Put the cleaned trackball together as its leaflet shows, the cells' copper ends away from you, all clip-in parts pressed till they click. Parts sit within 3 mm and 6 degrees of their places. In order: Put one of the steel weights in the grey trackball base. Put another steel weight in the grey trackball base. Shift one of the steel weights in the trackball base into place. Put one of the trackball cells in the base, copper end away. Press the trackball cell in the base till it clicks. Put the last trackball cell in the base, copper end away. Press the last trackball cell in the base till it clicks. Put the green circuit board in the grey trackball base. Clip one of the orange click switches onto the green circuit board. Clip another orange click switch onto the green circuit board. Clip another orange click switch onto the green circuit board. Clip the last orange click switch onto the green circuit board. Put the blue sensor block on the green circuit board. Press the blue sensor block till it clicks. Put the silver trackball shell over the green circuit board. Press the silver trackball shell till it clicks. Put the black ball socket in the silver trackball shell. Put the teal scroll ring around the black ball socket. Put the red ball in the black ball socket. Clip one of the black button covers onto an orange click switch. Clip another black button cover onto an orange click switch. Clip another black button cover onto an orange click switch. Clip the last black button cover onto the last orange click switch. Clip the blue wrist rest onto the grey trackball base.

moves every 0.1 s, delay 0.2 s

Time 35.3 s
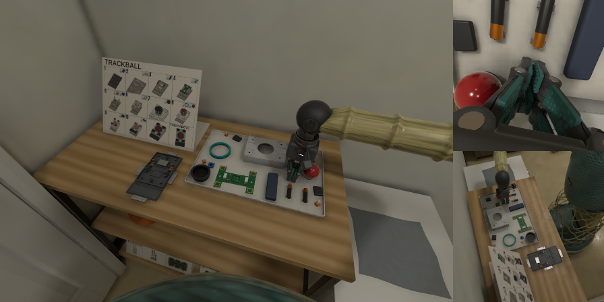C545 R552637363500600501408499539004e653568298

R500496499
R500490500500500500529
R500484500500502500500
R499482500500505500500
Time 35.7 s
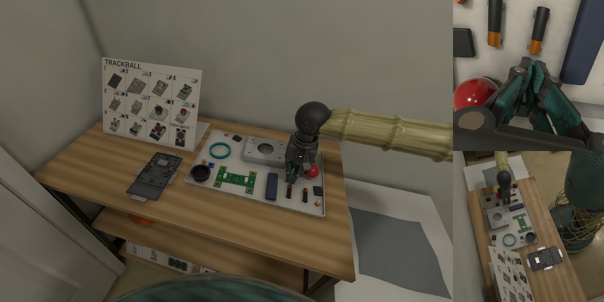C545 R551636362500600501408499539005e653568298

R499484500500509500500e499495500
R500487500500513500500
R500489500500513500500
R500490501500510500500
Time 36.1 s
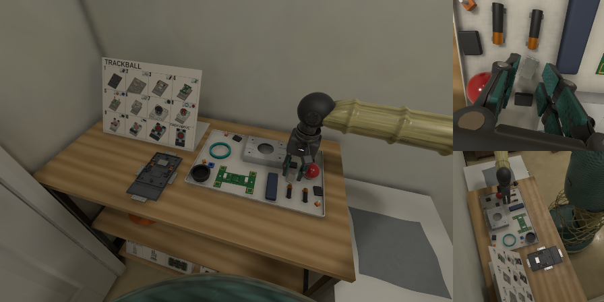C545 R551629362500600501411499546034e653564298

R500494501500506500500
hold
hold
hold
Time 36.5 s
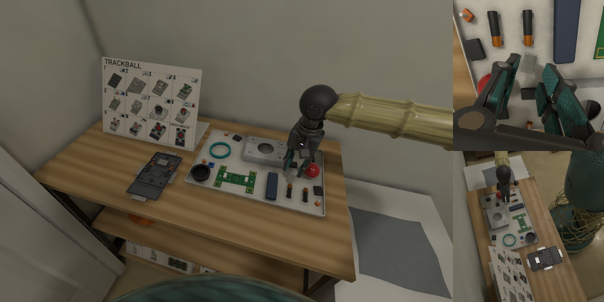C545 R551625362500600501419499559034e653562297

R499507499500496500500
R499515499500493500500
R500521499500495500500
R500523499
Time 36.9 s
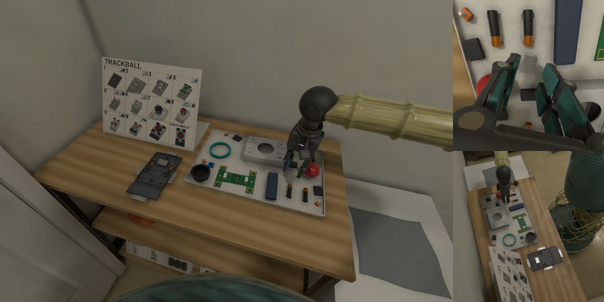C545 R551627362500600501417499556034e653563297

R500519500500499500500e499512502
R499511500
R499506500
hold
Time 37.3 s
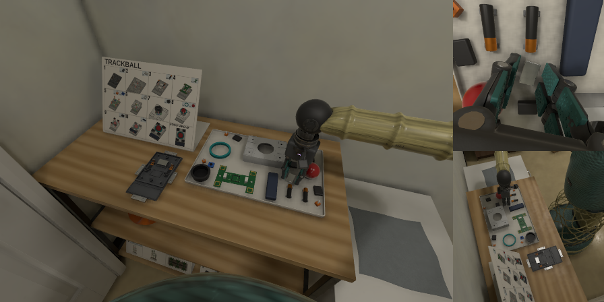C545 R551636362500600501415499553034e653567298

hold
R500499500500500500479
hold
hold
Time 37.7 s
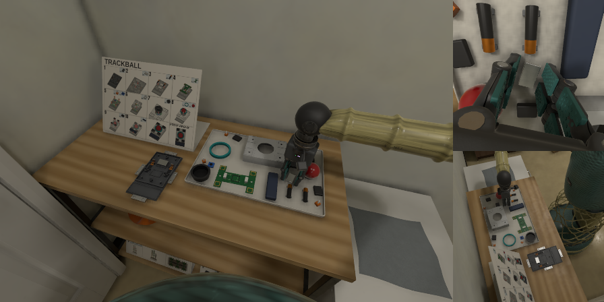C545 R551637362500600501415499553034e653568298

hold
hold
hold
R500501500500500500519
hold
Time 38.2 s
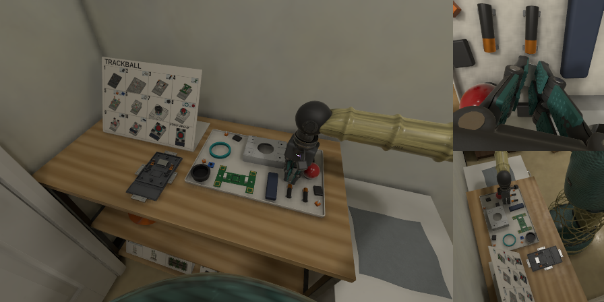C545 R551636362500600501415499553013e653568298

hold
hold
hold
hold
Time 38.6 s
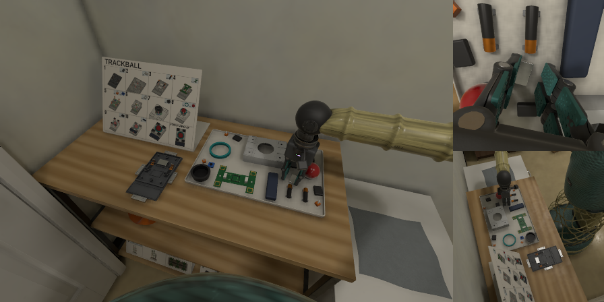C545 R551636362500600501415499553032e653568298

R500497500
R500488500
R500476500
R499466499e500485498
R499465500500500500503e500485498
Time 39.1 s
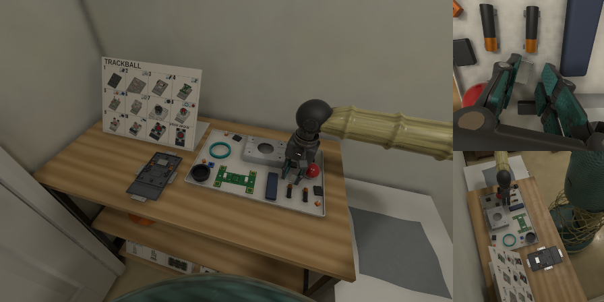C545 R551633362500600501415499553032e653565298

R500473500e499488499
R500486500
R500500500
R499506500
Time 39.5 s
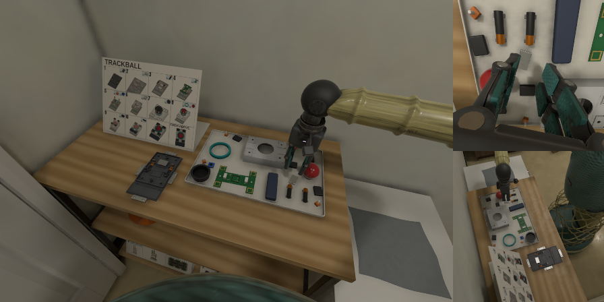C545 R551621362499600501415499553035e653561297

R499505500
hold
hold
hold
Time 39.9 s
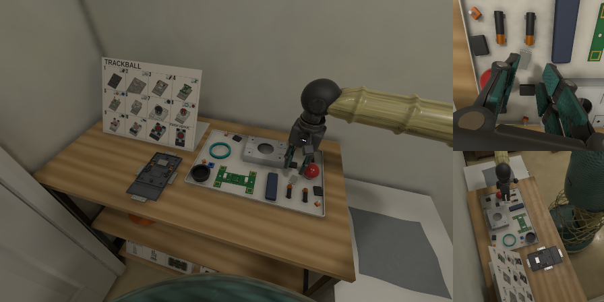C545 R551622362500600501415499553035e653561297

R502495497500503500500
R503492494500506500500
R503497494500506500500
R502506495500504500500
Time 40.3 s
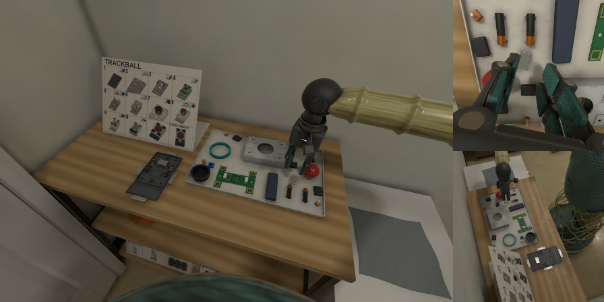C545 R552620361500600501418499557035e654560296

R501507497
hold
hold
hold
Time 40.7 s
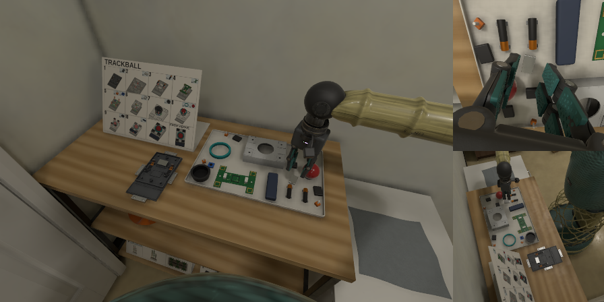C545 R552622359500600501420499560035e655561295

hold
R500509501500497500494
R500520502500495500500
R500528501
R501530501e500517502
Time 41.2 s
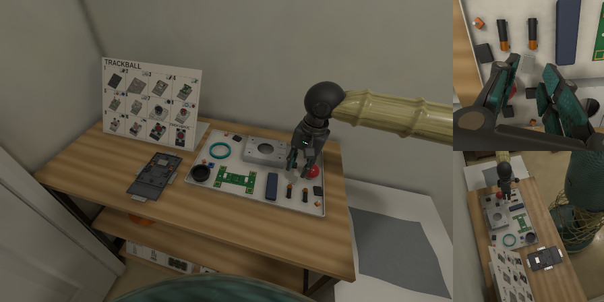C545 R552623360500600501419499558035e655561295

R500525500e501516501
R500517500
hold
hold
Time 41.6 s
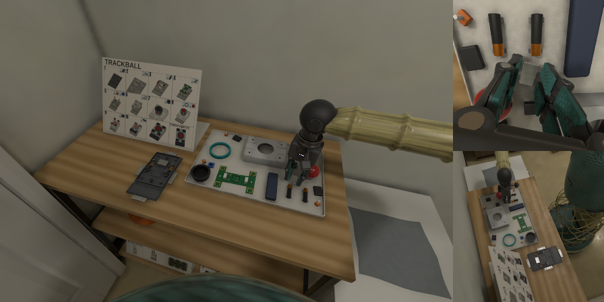C545 R552636360499600501417499556029e655568296

R500500500
R500500500500499499484
hold
R499499500500500500500
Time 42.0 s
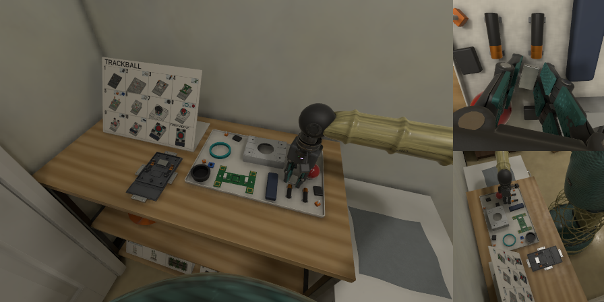C545 R553637360499600501417499556029e655568296

hold
hold
hold
hold
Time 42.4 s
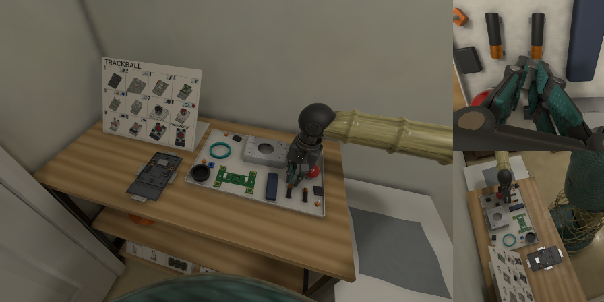C545 R553637360500600501417499555013e655568296

hold
R500498500
R500494500500500500521
R500492500
R499493500
R499496500
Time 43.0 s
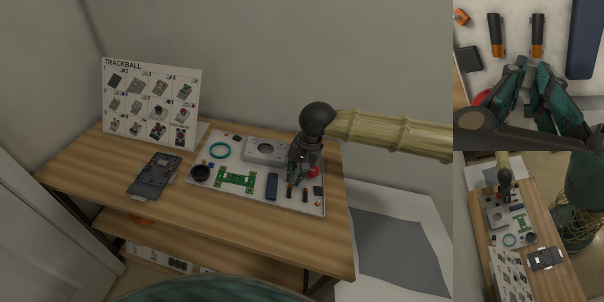C545 R553635360500600501417499555025e655567296

hold
hold
R500504500500499500495
R500508500500497500500
R500509500
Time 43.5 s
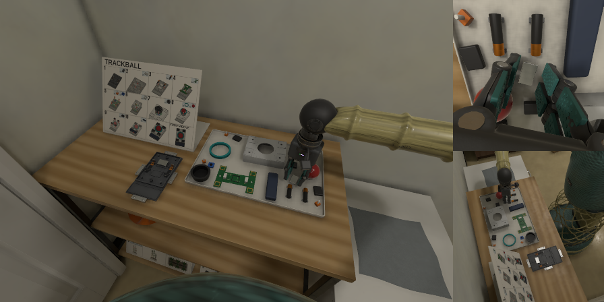C545 R553634360500600501417499555034e655566296

R500507500
R500504500
hold
hold
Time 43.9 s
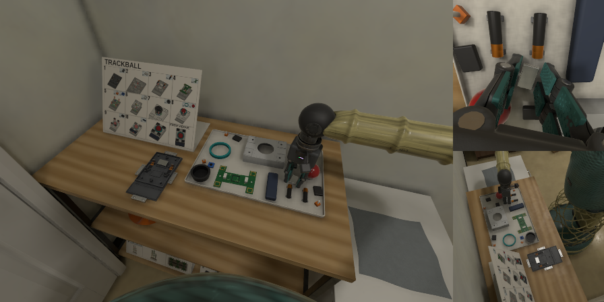C545 R553637360500600501415499553029e655568296

R500500500500500500484
hold
hold
hold
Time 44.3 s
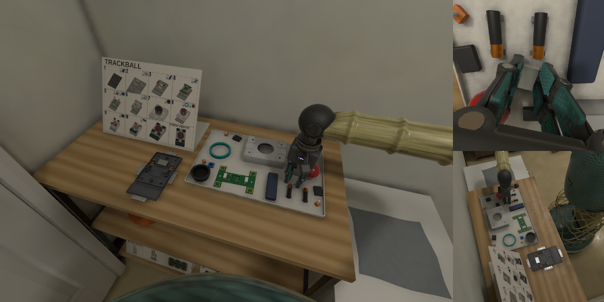C545 R553637360500600501415499553021e655568296

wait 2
R498492500
R495483500e498493502
R485474501500501500500e491489510
R473472502500503500500e485487518
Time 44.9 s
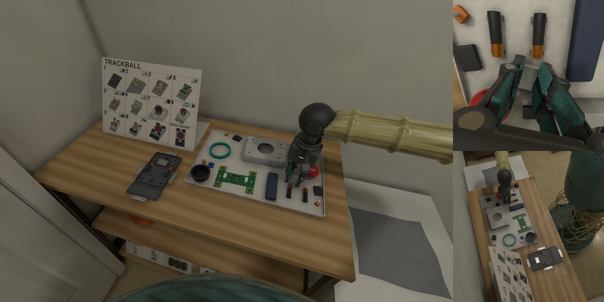C545 R552635360500600501415499553021e655567296

R460479503500506500500e474486529
R451488503500511500500e468491535
R449495504500515500500e464496537
R450499504500517500500
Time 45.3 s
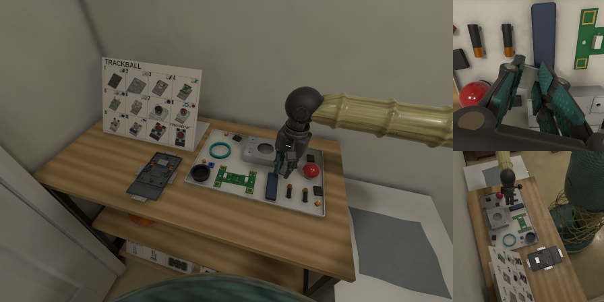C545 R539626361500600501419499559021e648562304

R451500503500517501500
R451500503500518501500
R452499504500518501500e462497528
R452500504500518501500e460499527
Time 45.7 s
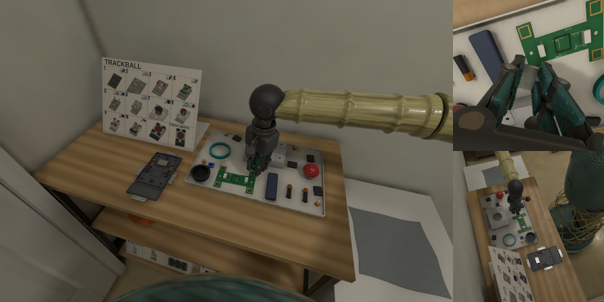C545 R518625363500600501436500577021e633560319

R453500504501518501500e462498524
R453499503501518500500e460497523
R452499503500518500500
R452500504500518501500
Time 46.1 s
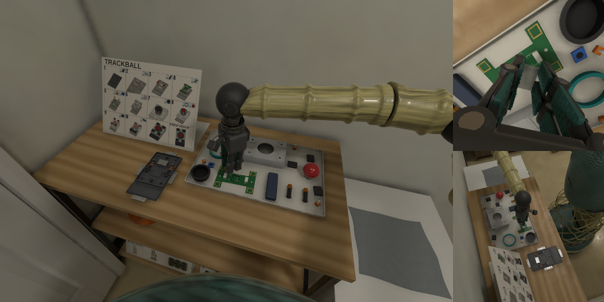C545 R495625365500600501463499593021e611558333

R453500503501517501500
R453499503501518501500
R452499503500518500500e456500515
R452500503500518501500
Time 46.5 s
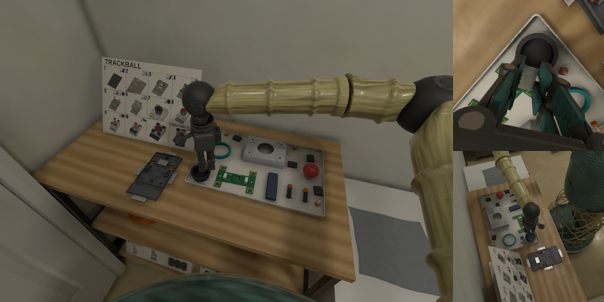C545 R477625366500600501486499599021e597556340

R452501503500518501500
R452500504501517500500
R450501504501515500500
R451504503501513501500
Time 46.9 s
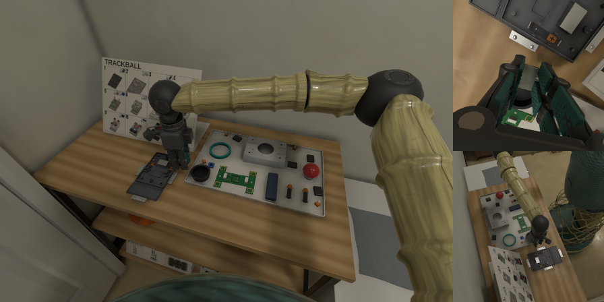C545 R454625368500600500516500599021e572555347

R458510503501509501500e460510505
R468514502501505501500e470512503
R481515502
R492512501
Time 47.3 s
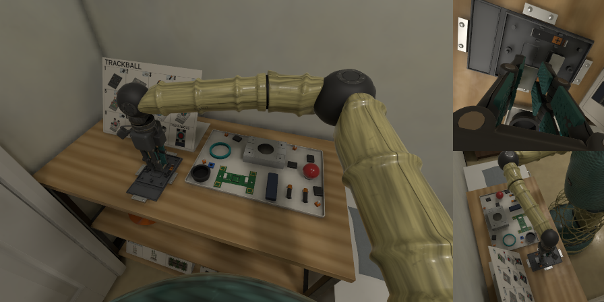C545 R437628369500600501529499596021e557557349

R499507501
hold
hold
hold
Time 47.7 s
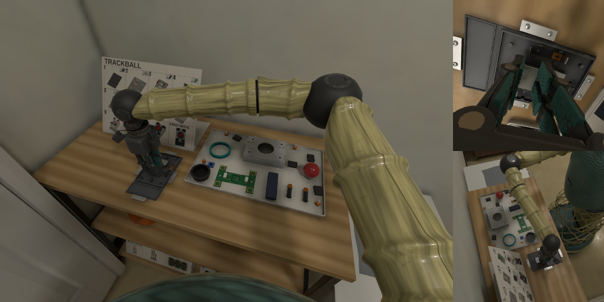C545 R433632370500600501530499595021e552559349

R501504498
R501509497499500500500
R500511497
R500509499
hold
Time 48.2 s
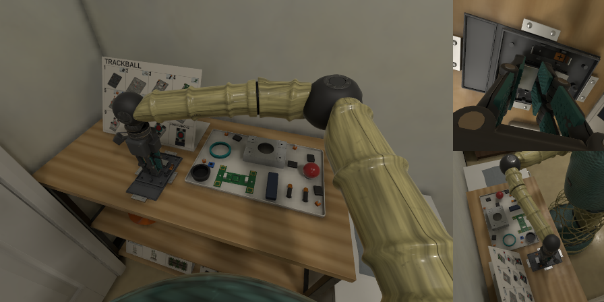C545 R434635369500600501530500595021e552561350

R500503500
hold
hold
R501501501
R501499501499500498500
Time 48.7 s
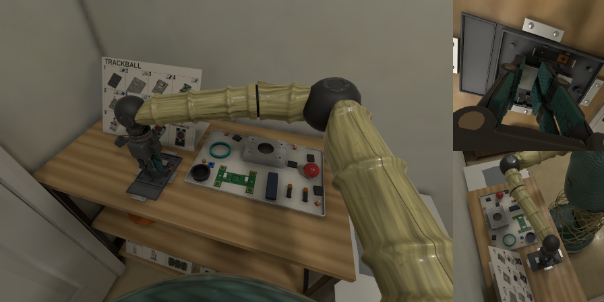C545 R434636369499600501530499595021e552562350

R501500501
R500502500
R500503500
R500503500
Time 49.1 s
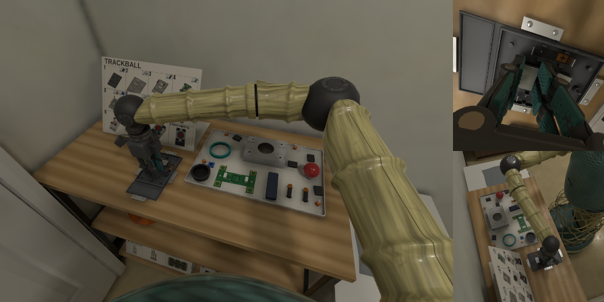C545 R434636369501600500530500595021e552561350

hold
hold
hold
R500501500500500500510
R500501500500500500505
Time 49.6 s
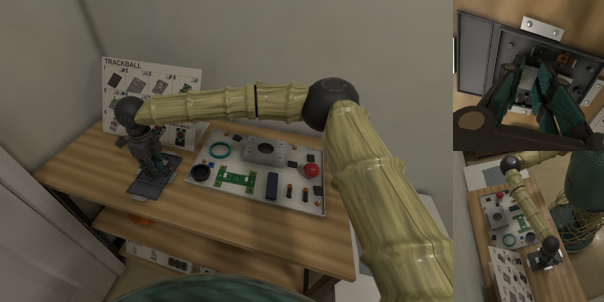C545 R434637369501600500530499595021e551562350

hold
hold
R500497500500500500508
R500490500
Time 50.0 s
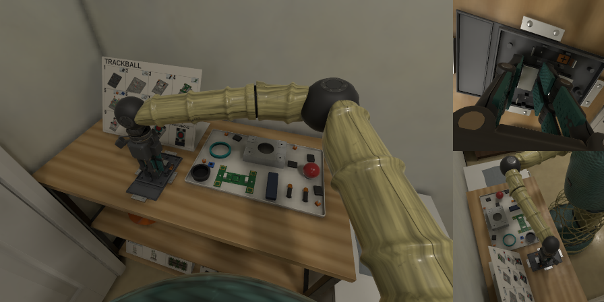C545 R434637369501600500530499595027e551562350

R501486504
R504487510
R507491517
R508495521
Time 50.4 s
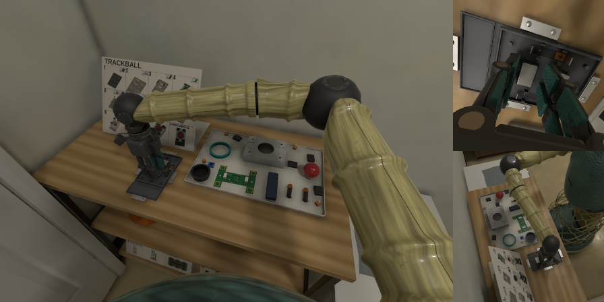C545 R434634370501600500530499595035e552560350

R508497520
R506498515
R503499510
R501500504
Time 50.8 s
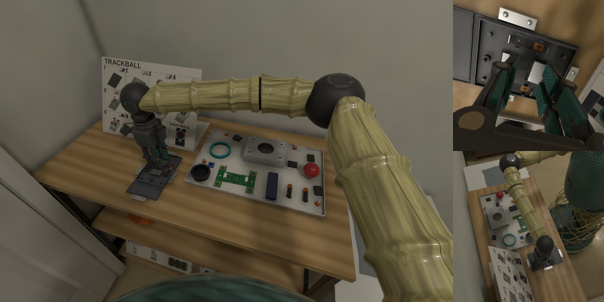C545 R437631378501600500530500595035e553559349

hold
hold
R500499500500500500473
hold
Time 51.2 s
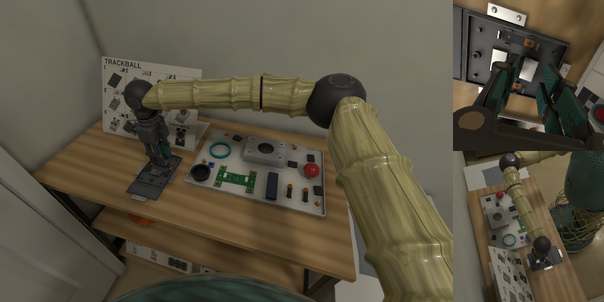C545 R438631380501600500530500595035e554559349

hold
hold
R500501499
R500507499
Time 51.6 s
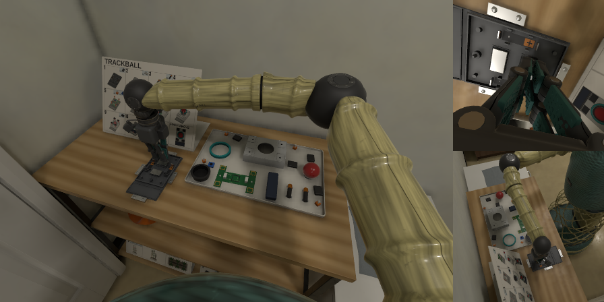C545 R438631380501600500530500595005e554559349

R500513500
R500513500
R500510500
hold
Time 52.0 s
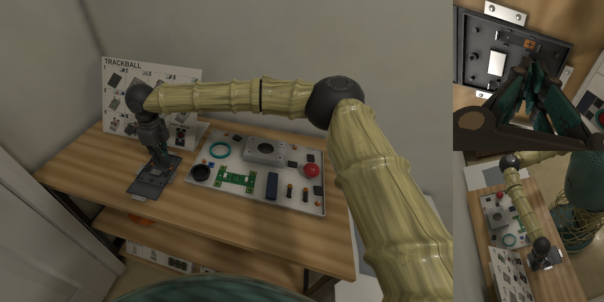C545 R438634380501600500530500595005e554561350

hold
R500504499
R500504498
R499504497
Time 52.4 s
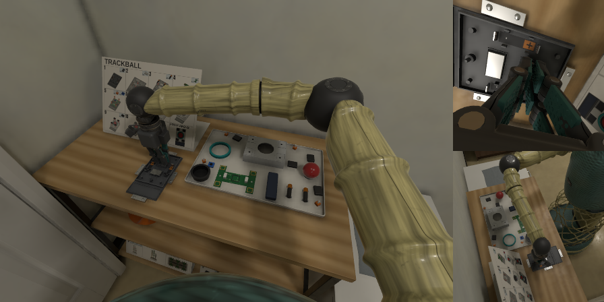C545 R438635381501600501530499595005e554562350

R499504497
R499504497
R499504497
hold
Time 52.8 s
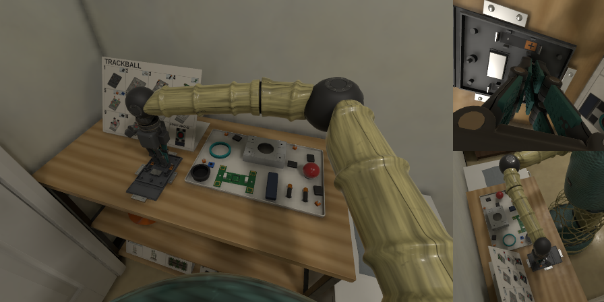C545 R438635380501600501530499595005e554561350

R500503499
hold
hold
R500500500
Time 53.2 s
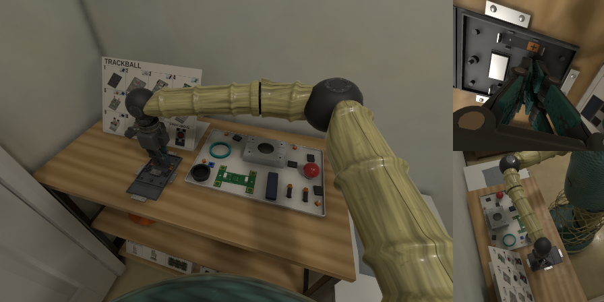C545 R438636379501600500530500595004e554562350

R500497500
R500491500
R503485499
R514485496
R527488493500498500529e529495498
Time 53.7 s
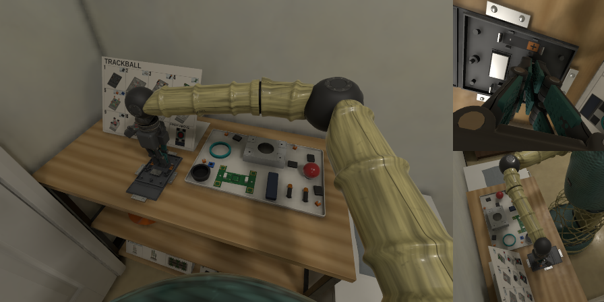C545 R438635379501600500530500595005e554561350

R541491490501493499500e542495496
R550495488501487498500
R549497487501484496500
R546498488501482496500
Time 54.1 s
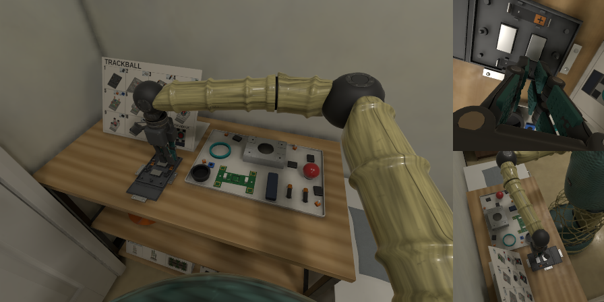C545 R449630376501600501526499597021e565558348

R543499489501481496500
R543499489501481496500
R543498489501482496500e536494488
R542498490502482495500e536494487
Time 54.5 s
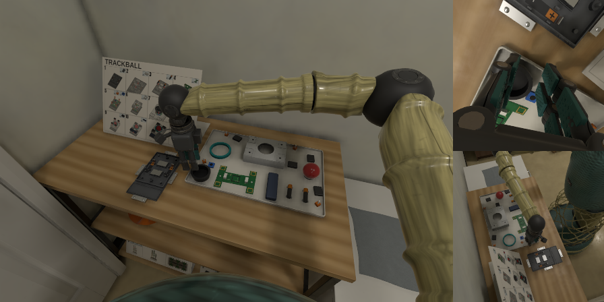C545 R471629370506600505496495600034e587554343

R542499490502481495500e535495486
R541499489501481496500
R542499489501482496500
R542499490501482496500
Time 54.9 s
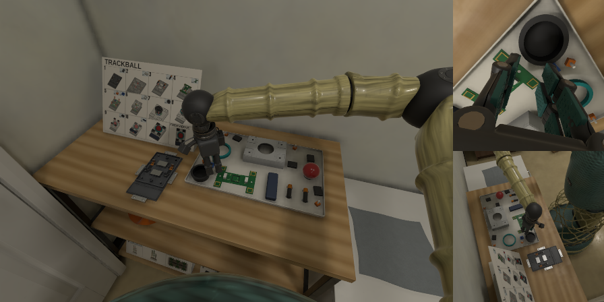C545 R487628366509599510472493596034e599552338

R541498490501482496500
R541498489501481495500e537498478
R542499489502481495500e536498476
R542499490502482496500e537498473
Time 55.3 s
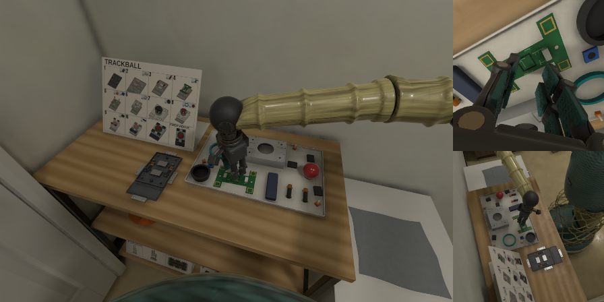C545 R507628361511598515444494582034e619549327

R541498490501482496500
R541498489501482496500
R542499489501482496500
R542499489502482496500e539501462
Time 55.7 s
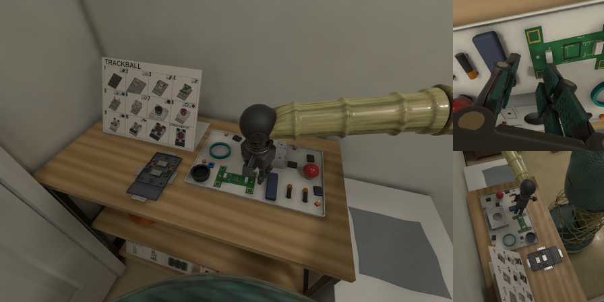C545 R523627357512597520425495566034e631548318

R545499489502482496500e540504457
R548499488501483496500e542504451
R545500488501487497500e537504452
R539502490501492498500e530506458
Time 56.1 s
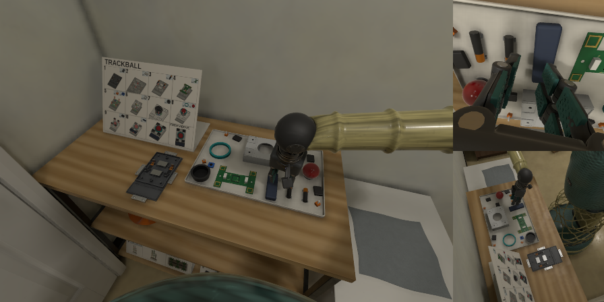C545 R541627352511596526410498543034e648548301

R527505493e520507471
R515506496499499499500
R506503499
R501501500
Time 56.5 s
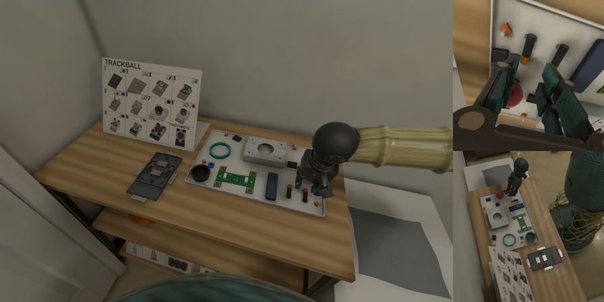C545 R558628348509595529405500530034e661551283

hold
hold
hold
R499508501500500500490
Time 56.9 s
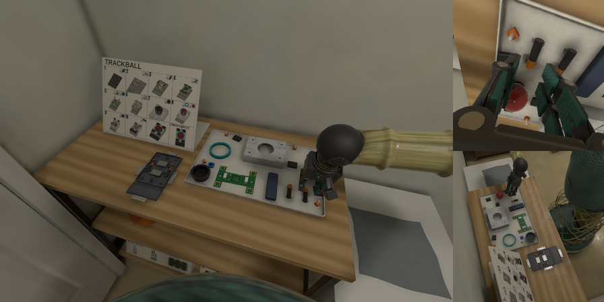C545 R559629347510595528405501530034e662552281

R499516501
R499518500
R499513500
R499507500
